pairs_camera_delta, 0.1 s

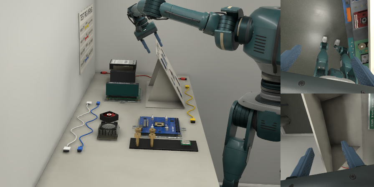R 73 -235 1992, 48 83 28, -88 45 17, 60. L 545 -61 1226, -3 94 33, -88 -18 45, 110. Base. Camera 678, 3 -94 -33

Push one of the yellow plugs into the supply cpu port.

R: position x=+10 y=+0 z=+4 rotation rx=+0.0 ry=+0.5 rz=+0.2 grip=-33 | L: position x=+0 y=+0 z=+0 | base forward=+0 left=+0 turn_left=+0.0
